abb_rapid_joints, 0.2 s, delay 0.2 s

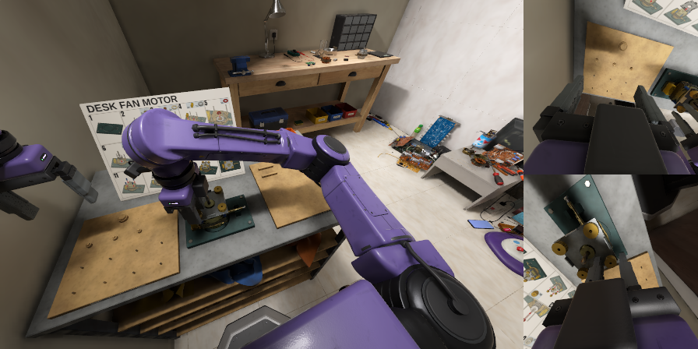R joints 94 14 109 100 -27 -141 -107, 395 26 113, 0 0 -100, -94 34 0, 31. L joints 170 13 6 97 12 -88 34, 479 269 178, 0 0 -100, 0 -100 0, 94. Torso joints 611. Base. Head -23 46. Camera 125 -31 478, 64 -27 -72, -39 -92 0
T_ROB_R: MoveAbsJ [94.3,13.7,109.3,100.0,-27.4,-140.8,-106.9], vmax, fine, tool0;
T_ROB_R: g_MoveTo 30.7;
T_ROB_L: MoveAbsJ [169.5,12.7,6.2,96.9,11.8,-88.4,33.8], vmax, fine, tool0;
T_ROB_L: g_MoveTo 94.0;
Set_torso [610.7];
Set_base [0.0,0.0,0.0];
Set_head [-23.0,45.9];

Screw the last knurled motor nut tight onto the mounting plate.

T_ROB_R: MoveAbsJ [87.0,10.6,116.4,100.1,-20.5,-157.2,-159.4], vmax, fine, tool0;
T_ROB_L: MoveAbsJ [169.6,12.8,6.2,96.8,11.9,-88.6,33.8], vmax, fine, tool0;
Set_torso [609.9];
